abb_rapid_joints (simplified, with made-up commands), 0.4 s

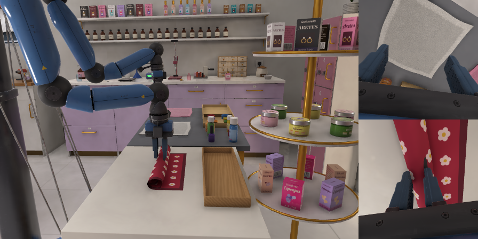R joints -7 4 88 0 -92 113, 455 -169 49, 0 0 -100, 96 -27 0, 22. L joints 11 16 99 0 -115 -11, 510 301 196, 0 0 -100, 0 100 0, 94. Torso joints 795. Base. Camera 348 -1055 407, 19 95 -25, 98 -20 -2
T_ROB_R: MoveAbsJ [-6.9,3.5,88.3,0.1,-91.9,112.9], v10, fine, tool0;
T_ROB_R: g_MoveTo 21.7;
T_ROB_L: MoveAbsJ [11.2,15.9,98.9,0.0,-114.8,-11.2], v10, fine, tool0;
T_ROB_L: g_MoveTo 94.0;
Set_torso [795.1];
Set_base [0.0,0.0,0.0];

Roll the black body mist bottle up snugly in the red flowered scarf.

T_ROB_R: MoveAbsJ [-4.4,11.1,79.0,0.1,-90.0,110.3], v150, fine, tool0;
T_ROB_R: g_MoveTo 22.3;
Set_base [0.0,0.1,0.0];
